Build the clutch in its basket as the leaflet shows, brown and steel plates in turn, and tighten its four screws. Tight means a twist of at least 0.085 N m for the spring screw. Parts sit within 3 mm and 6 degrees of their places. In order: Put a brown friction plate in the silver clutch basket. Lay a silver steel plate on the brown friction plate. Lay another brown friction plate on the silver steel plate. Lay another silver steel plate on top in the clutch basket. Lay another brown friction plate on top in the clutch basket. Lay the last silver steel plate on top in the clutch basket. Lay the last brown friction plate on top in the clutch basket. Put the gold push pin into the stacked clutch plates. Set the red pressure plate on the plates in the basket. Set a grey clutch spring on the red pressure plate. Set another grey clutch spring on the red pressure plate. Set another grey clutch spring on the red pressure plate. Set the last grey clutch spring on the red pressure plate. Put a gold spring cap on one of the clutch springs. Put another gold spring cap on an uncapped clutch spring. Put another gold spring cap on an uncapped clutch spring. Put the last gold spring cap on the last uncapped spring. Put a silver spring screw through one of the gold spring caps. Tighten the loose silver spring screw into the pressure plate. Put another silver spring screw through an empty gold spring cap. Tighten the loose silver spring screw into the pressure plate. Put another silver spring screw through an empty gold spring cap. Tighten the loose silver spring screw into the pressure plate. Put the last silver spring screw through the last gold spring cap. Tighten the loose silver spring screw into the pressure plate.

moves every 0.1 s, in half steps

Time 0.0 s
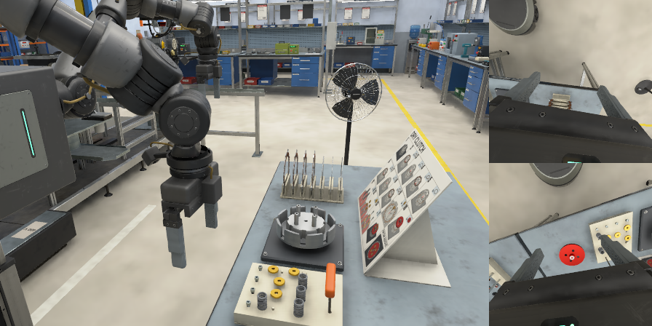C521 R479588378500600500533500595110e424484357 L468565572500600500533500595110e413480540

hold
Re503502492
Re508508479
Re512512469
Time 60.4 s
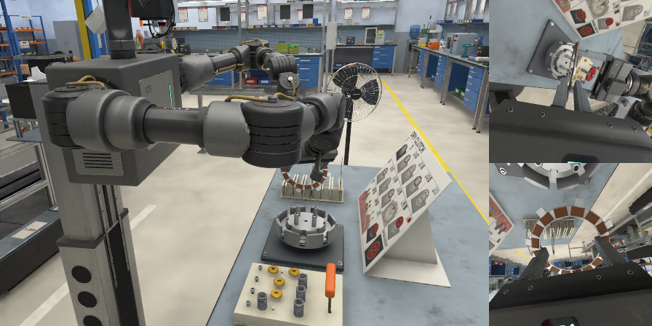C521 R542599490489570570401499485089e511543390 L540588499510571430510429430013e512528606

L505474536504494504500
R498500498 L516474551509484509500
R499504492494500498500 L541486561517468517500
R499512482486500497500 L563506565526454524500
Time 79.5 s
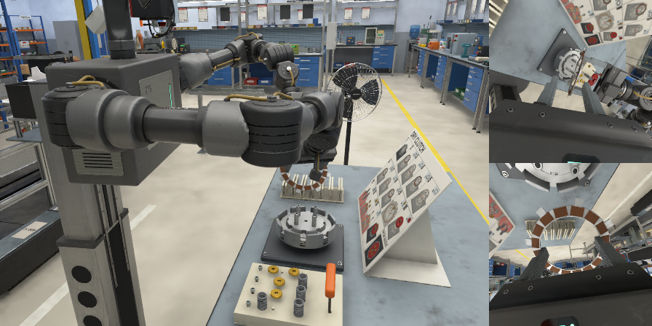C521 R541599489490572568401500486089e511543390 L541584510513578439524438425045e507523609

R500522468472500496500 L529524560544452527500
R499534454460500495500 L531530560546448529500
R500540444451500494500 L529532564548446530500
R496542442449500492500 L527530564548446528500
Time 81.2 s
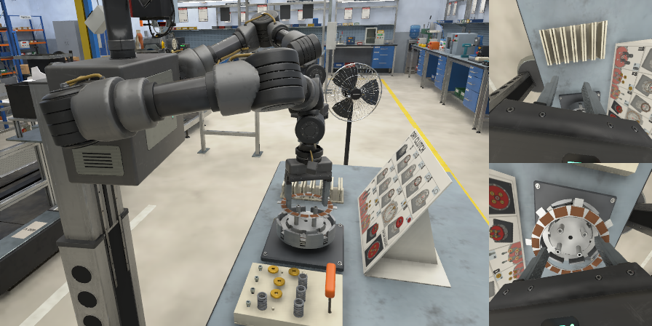C521 R540616463500600500401500486089e514526413 L551594532500600500583500444045e520505581

hold
R500506502
R500512502500500502500
R500524502
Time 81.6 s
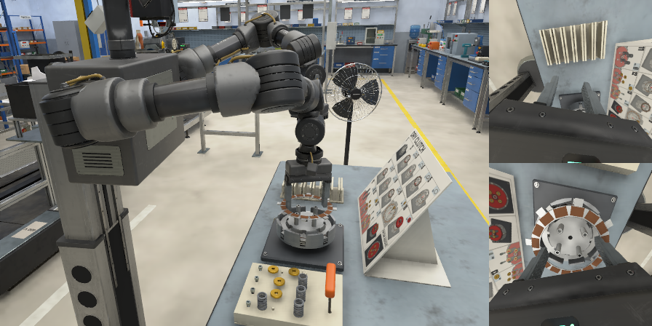C521 R540618464499600500401499486089e514527413 L552594532500600500583500444045e520505581

R500534502
R500542500
R498542498
R500532498
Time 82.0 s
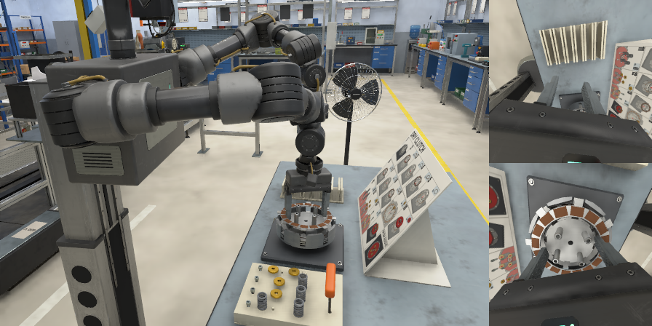C521 R540625464499600500401499486089e515532414 L552594532500600500583500444045e520505581

R500520500
R500508500e500502502
R500502500500500500490e500498502
R498500500500500500490e500496500
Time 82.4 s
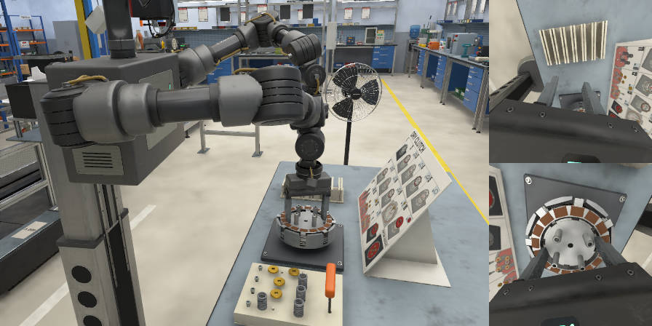C521 R540627464499600500401499486082e515534415 L552594532500600500583500444045e520505581

R500500500500500500490e500498500
R498500500500500500496e500500500
R500500500e500500500
Re500498498
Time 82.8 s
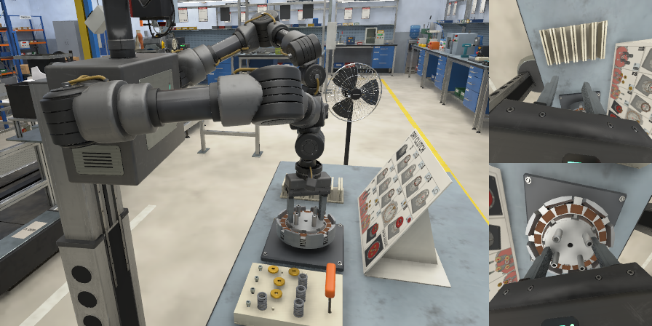C521 R540627464499600500401499486075e515533415 L551594532500600500583500444045e520505581

R500498500
R500488500
R500474500
R500456500
